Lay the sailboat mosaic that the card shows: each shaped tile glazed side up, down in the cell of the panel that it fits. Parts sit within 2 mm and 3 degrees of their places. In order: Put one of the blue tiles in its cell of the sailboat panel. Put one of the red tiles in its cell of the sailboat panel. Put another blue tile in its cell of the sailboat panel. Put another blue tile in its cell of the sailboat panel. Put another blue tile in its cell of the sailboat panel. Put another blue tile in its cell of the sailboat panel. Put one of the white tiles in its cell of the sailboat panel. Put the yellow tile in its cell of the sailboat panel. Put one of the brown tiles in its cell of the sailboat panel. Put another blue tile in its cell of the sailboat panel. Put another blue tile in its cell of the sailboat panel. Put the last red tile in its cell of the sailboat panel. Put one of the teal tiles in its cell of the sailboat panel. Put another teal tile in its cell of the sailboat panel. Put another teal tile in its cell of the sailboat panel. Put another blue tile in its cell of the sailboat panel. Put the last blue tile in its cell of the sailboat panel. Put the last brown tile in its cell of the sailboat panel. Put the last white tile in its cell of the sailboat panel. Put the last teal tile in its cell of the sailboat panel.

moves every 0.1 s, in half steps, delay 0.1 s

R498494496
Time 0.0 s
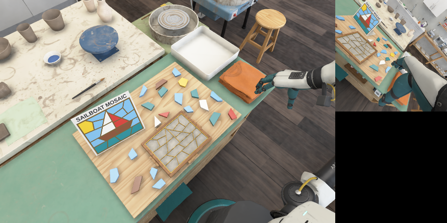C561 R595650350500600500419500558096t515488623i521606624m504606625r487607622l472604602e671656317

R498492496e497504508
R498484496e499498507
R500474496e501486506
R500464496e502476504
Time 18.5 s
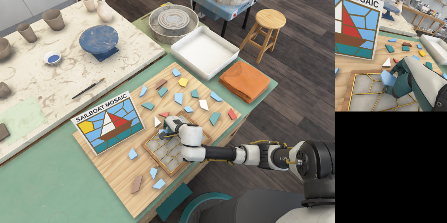C561 R501715348470595497484498599021t515522624i514570625m507545563r490542556l478542551e597686308

R569498560501584497500
R561498552501574497500
R548500540500558496500
R534504529498542496500
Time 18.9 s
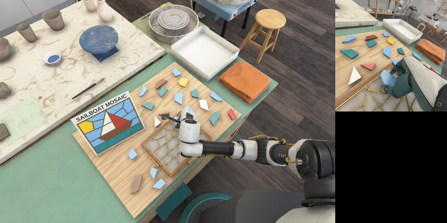C561 R516715361473595514542498591021t515522624i514570625m507545563r490542556l478542551e595684313

R520508517499526498500
R509512505
R502510499
hold
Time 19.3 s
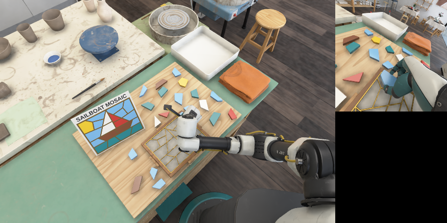C561 R521717366477596519560499580021t515522624i514570625m507545563r490542556l478542551e593683315

hold
hold
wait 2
R497498497
hold
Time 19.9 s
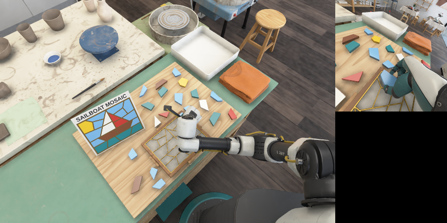C561 R521718366478596519560498580021t515522624i514570625m507545563r490542556l478542551e593683315

hold
hold
R497506499
R496516500501500497500
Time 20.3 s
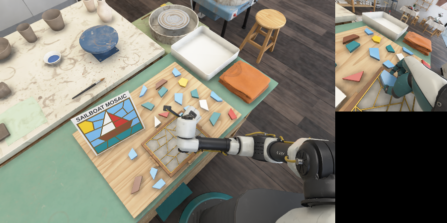C561 R521718366478596519560498580021t515522624i514570625m507545563r490542556l478542551e593684315

R497512499
R499502498500500500500
hold
hold
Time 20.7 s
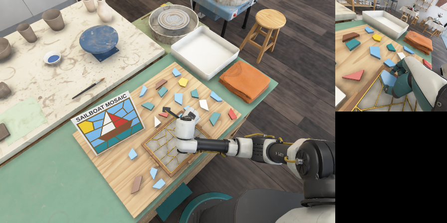C561 R520720366478596519560498580021t515522624i514570625m507545563r490542556l478542551e592684313

R499498498t500512498i502488498r500501500
R499500498t500504499i501496499r500501500
Rt500499500i500501500r500499500
R499496498t501497500i500503500r500499500
R499490498t501496500i500505500
